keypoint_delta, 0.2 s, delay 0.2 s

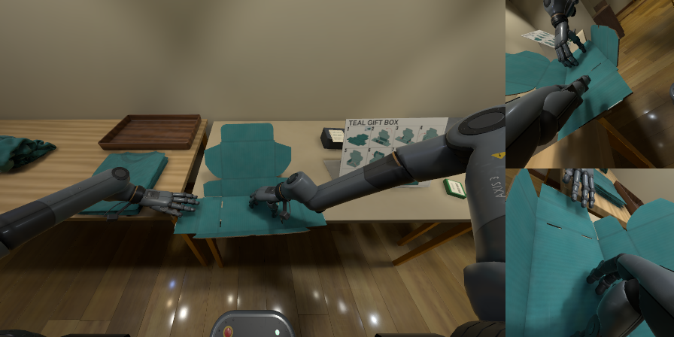R 44 582 356, 1 100 0, -85 1 53, 72, tips 17 3 124, 28 96 124, 6 88 123, -16 90 121. L -316 600 349, 17 98 4, -97 18 -15, 26, tips 58 -103 74, 33 -139 101, 6 -152 102, -22 -144 97. Base. Head 0 45. Camera 1380, 0 71 71, 100 0 0

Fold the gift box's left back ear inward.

R499512502499496499514502490t500509500i499494501m500500501r500501500 L497502586479499493488505501t499500500i500496495m500499499r500500500 B500500501
